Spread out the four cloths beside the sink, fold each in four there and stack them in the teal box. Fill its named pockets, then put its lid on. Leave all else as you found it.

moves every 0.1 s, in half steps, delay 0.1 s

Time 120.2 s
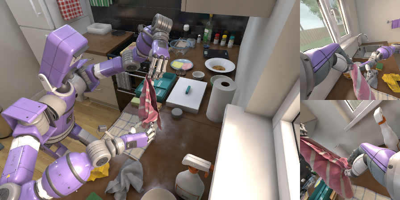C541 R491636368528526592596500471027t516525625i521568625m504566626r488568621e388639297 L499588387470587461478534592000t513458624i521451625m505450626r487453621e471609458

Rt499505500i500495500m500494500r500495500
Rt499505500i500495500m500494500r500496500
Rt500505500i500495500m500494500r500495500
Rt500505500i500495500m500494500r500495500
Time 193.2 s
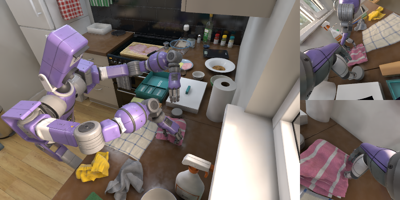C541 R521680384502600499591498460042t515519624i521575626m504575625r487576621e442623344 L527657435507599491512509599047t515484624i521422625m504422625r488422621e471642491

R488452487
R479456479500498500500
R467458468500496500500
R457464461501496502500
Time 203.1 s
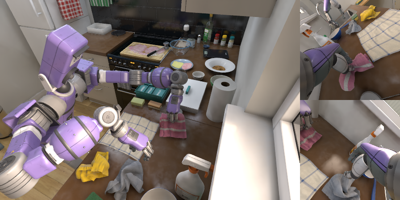C541 R485652346500600500596500471042t515519624i521575626m504575625r487576621e403612305 L523667404506600496534501594002t516463625i521446626m505445624r488451622e475643467

L489428499502494499500e502464499
L488436502502490501500
L488446510501486502500
L488456522500484500500
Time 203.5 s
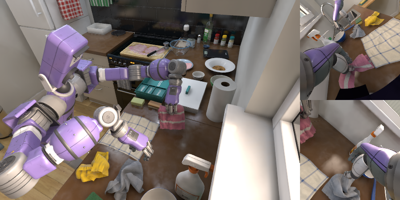C541 R485652346500600500596500471042t515519624i521575626m504575625r487576621e403612305 L521652405506600498529500596002t516463625i521446626m505445624r488451622e476635467

L489458541501478502500
L490462557501472504500
L492468569501468504500
L491474576499466504500
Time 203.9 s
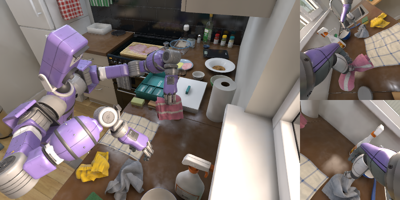C541 R485652346500600500596500471042t515519624i521575626m504575625r487576621e403612305 L519644414505600499511500599002t516463625i521446626m505445624r488451622e475633476

L493484575499468504500
L495492573501470504500
L497496568501470502500
L497498568501472502500e473502562
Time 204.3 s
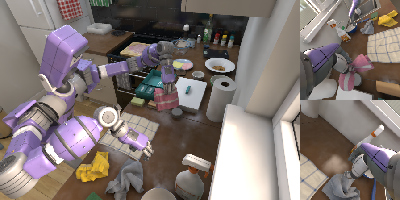C541 R485652346500600500596500471042t515519624i521575626m504575625r487576621e403612305 L517641431503600500487500599002t515463625i521446626m505445624r488451622e471635491

L497500568499474502500
L497500568499472502500
L499502567501472504500
L500500571501474504500
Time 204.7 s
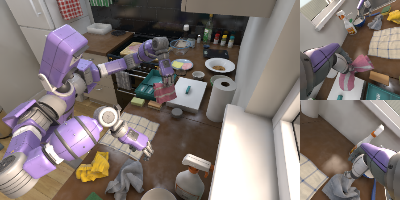C541 R485652346500600500596500471042t515519624i521575626m504575625r487576621e403612305 L517641445502600500466500594002t515462625i521446626m505445625r488451622e465636504

L500500571499474502500
L500500571500474500500
L500500571500472500500
L502500570500472500500
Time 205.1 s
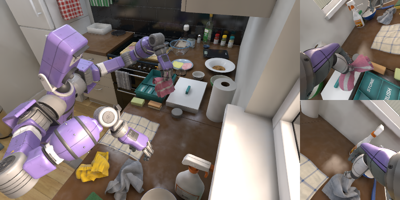C541 R485652346500600500596500471042t515519624i521575626m504575625r487576621e403612305 L517641461500600500448500586002t514462625i521446626m505445625r488451622e458636514

L504500570501472502500
L504502570501472502500
L504504568500474500500i498524488
L504504568500472500500
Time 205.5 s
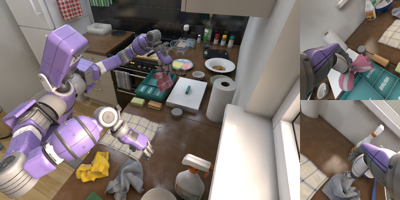C541 R485652346500600500596500471042t515519624i521575626m504575625r487576621e403612305 L517641476500600500432500573002t514462625i521446626m505445625r488451622e451636521

L505506567500472500500
L505508567502474499500
L507510565502474499500
L506510561500474500500
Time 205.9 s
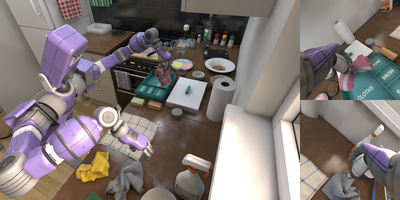C541 R485652346500600500596500471042t515519624i521575626m504575625r487576621e403612305 L518642490500600500418500558002t514462624i521446626m505445625r488451622e444636527

L505508551500478500500
L504506541500484500500
L504504528502488499500
L504502520502492499500
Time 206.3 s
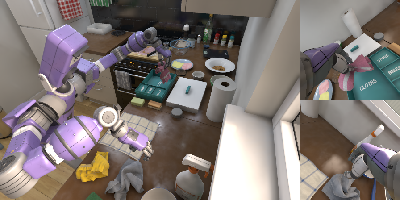C541 R485652346500600500596500471042t515519624i521575626m504575625r487576621e403612305 L519644501500600500411500545002t513462624i521446626m505444625r488451622e440635531

L501502510500496500500
Lm500511495
hold
hold
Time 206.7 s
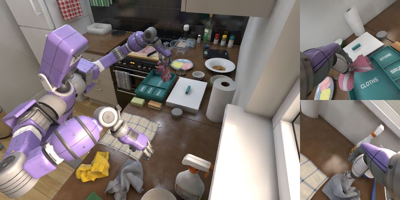C541 R485652346500600500596500471042t515519624i521575626m504575625r487576621e403612305 L520644503500600500410500543002t513462624i521446626m504444625r488451622e439635531

E502500
E518500
E547500
E581500
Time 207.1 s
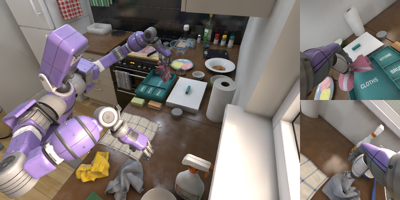C541 R485652346500600500596500471042t515519624i521575626m504575625r487576621e403612305 L520644502500600500410500543002t513462624i521446626m504444625r488451622e439635531

E610500
E626500
E622500
E602500
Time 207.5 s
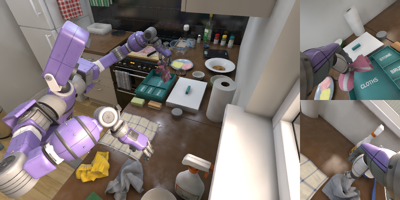C541 R485652346500600500596500471042t515519624i521575626m504575625r487576621e403612305 L520644502500600500410500543002t513462624i521446626m504444625r488451622e439635531

E569500
hold
hold
hold
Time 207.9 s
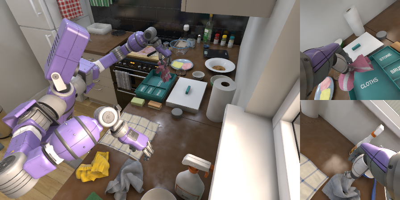C541 R485652346500600500596500471042t515519624i521575626m504575625r487576621e403612305 L520644502500600500410500543002t513462624i521446626m504444625r488451622e439635531

hold
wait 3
L503504499
L504510497
L506518497
